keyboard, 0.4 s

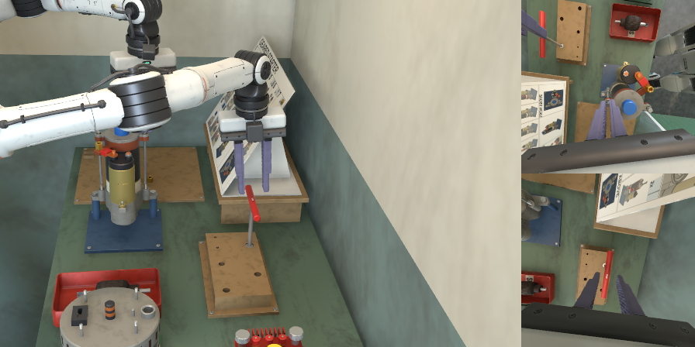R 29 667 1197, 8 100 1, 98 -8 16, 39. L -215 598 1314, -1 100 0, -91 0 -42, 9. Base. Camera 846, 3 47 88, 100 -7 0

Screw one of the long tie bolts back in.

L> e48 x9
